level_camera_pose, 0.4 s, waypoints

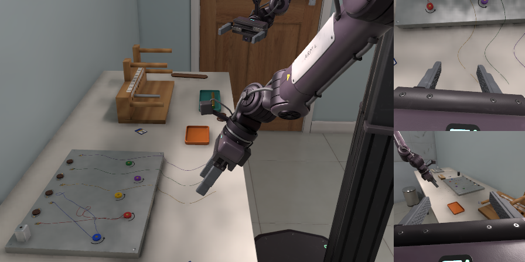R 134 288 1189, -52 7 -85, -85 -10 51, 110. L 18 470 643, -52 85 -8, 12 16 98, 66. Base. Camera 1327, 0 48 88, 100 0 0
R533572547448507415415490551110 L505618411448585492512516598066 B500500500

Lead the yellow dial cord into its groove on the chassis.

L498622409473596496512508599014 B500501500
